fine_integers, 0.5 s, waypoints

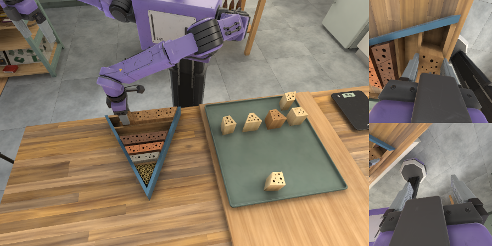R 388 -413 352, 0 0 -100, 0 -100 0, 94. L 462 -101 87, 0 0 -100, -90 -44 0, 52. Base. Camera 875 287 787, -53 -17 -83, -30 95 0
38812,-41325,35155,-31408,-38,-25,9400,46225,-10131,8713,-26592,16649,22,5218,0,0,0

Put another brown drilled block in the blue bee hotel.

38796,-41318,35170,-31412,-37,-30,9400,46219,-10144,7725,-26616,16655,-9,4220,-1,-6,-1
